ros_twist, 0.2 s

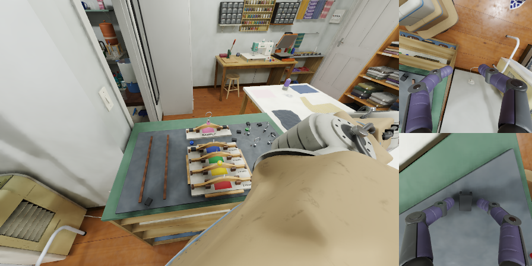R -79 -732 32, 0 0 -100, -29 96 0, 36, tips 0 -27 146, 0 26 146. L 374 248 228, -1 0 -100, 39 92 0, 41, tips 0 29 146, 0 -29 146. Base. Head -48 43. Camera 68 -65 652, 49 -55 -68, -75 -67 0

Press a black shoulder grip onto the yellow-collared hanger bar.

right_twist: {linear: {x: -0.005, y: 0.004, z: -0.004}, angular: {x: 0.00, y: 0.00, z: 0.00}}
right_gripper: {position: 0.036}
right_thumb: {thumb_x: 0.000, thumb_y: 0.000, thumb_z: 0.000}
right_index: {index_x: 0.000, index_y: 0.000, index_z: 0.000}
left_twist: {linear: {x: 0.000, y: 0.000, z: 0.000}, angular: {x: 0.00, y: 0.00, z: 0.00}}
left_gripper: {position: 0.041}
left_thumb: {thumb_x: 0.000, thumb_y: 0.000, thumb_z: 0.000}
left_index: {index_x: 0.000, index_y: 0.000, index_z: 0.000}
cmd_vel: {linear: {x: 0.000, y: 0.000}, angular: {z: 0.00}}
head: {pan: 0.00, tilt: 0.00}
